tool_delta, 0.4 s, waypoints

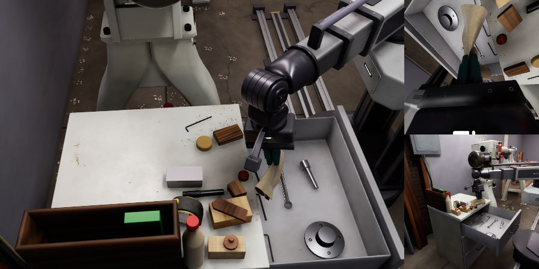R 154 651 475, 22 97 -7, -95 23 22, 3. Base. Camera 1383, 0 77 63, 100 0 0

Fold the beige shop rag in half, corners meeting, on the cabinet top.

R508583469520508526497 B500500500
